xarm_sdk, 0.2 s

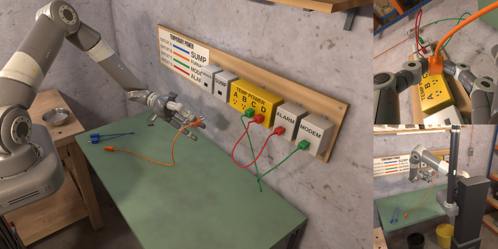R 633 -12 310, 36 -92 -13, 43 29 -85, 18, tips 0 -22 175, 30 94 177, 0 19 177, -30 94 176. Camera 150 -733 887, 44 70 -57, 84 -54 -1
arm.set_servo_cartesian([632.7, -11.6, 309.9, -98.7, 30.2, -163.2])
arm.set_gripper_position(100)
arm.move_thumb(0.0, -21.7, 174.8)
arm.move_index(30.3, 94.4, 176.7)
arm.move_middle(0.0, 19.5, 177.5)
arm.move_ring(-30.3, 94.1, 176.5)

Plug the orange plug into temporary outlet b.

arm.set_servo_cartesian([643.3, -33.0, 320.2, -95.4, 23.0, -157.2])
arm.set_gripper_position(18)
arm.move_thumb(0.0, 3.3, 163.8)
arm.move_index(30.3, 93.7, 176.7)
arm.move_middle(0.0, -20.5, 156.5)
arm.move_ring(-30.3, 94.0, 176.6)
